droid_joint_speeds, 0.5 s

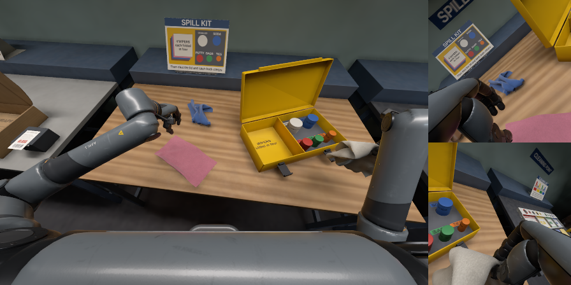R joints -4 28 31 131 10 -108 35, 373 -537 266, 0 0 -100, 58 -82 0, 2, tips 14 32 124, 24 49 124, 6 52 125, -14 43 56. L joints 22 61 -34 134 37 -77 49, 512 167 216, 0 1 -100, -97 23 0, 36, tips 16 -21 124, 26 -72 125, 6 -73 125, -13 -41 67. Torso joints 716. Base. Head 0 55. Camera 122 0 660, 57 0 -82, 0 -100 0

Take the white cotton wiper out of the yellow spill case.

[0.03, 0.01, 0.03, -0.21, -0.23, 0.01, 0.23, 1.00, 0.000, 0.000, 0.000, 0.000, 0.000, 0.000, 0.000, 0.000, 0.000, 0.000, 0.000, 0.000, 0.00, 0.00, 0.00, 0.00, 0.00, 0.00, 0.00, 0.63, 0.000, 0.000, 0.000, 0.000, 0.000, 0.000, 0.000, 0.000, 0.000, 0.000, 0.000, 0.000, 0.000, 0.000, 0.000, 0.000, 0.00, 0.00]
